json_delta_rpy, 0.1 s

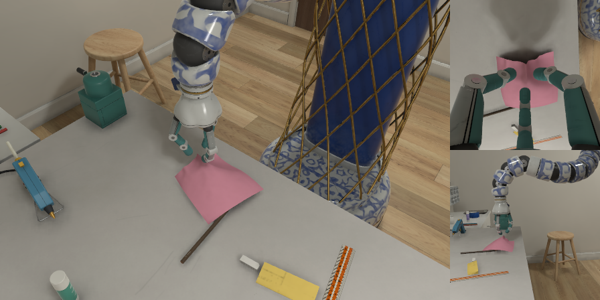R 718 -33 68, 0 0 -100, -65 76 0, 30, tips 0 -23 147, 20 11 146, -20 11 147. Camera 1129 370 618, -56 -46 -69, -64 77 1

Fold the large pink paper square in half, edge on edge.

{"arm": {"position": {"x": -1.2, "y": 1.7, "z": -5.7}, "rotation": {"roll": 0.2, "pitch": 0.2, "yaw": 1.7}}}
